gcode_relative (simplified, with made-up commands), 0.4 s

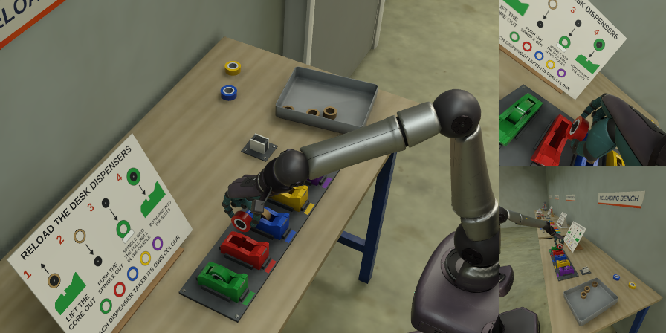R 565 214 122, 0 1 -100, 100 2 0, 27, tips 15 18 124, 15 75 125, 7 45 63, -10 42 56, -22 42 51. Base. Camera -3 1179 1440, 35 -61 -72, -87 -50 0

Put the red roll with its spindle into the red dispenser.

G91 G1 X-2.8 Y6.6 Z-21.5 A0.0 B0.0 C0.0 S12.3
